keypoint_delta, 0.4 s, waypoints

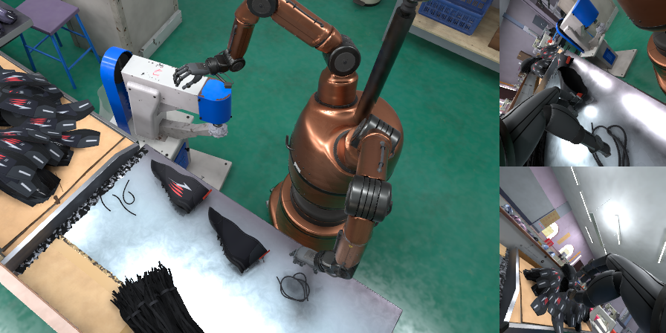R -197 1159 1056, -70 64 -32, -59 -77 -26, 24, tips 12 21 105, 18 58 105, 3 58 105, -11 58 102. L 234 1343 466, -6 100 -5, 81 2 -59, 59, tips 13 10 103, 13 -86 105, 5 -37 63, -9 -34 56. Camera 2192, 4 85 53, 100 -4 0

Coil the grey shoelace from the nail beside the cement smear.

R499500500499497498504504501t500500500i500501500m500500500r500500500 L508435511504500498496499504t500500500i500497499m500501501r500500499
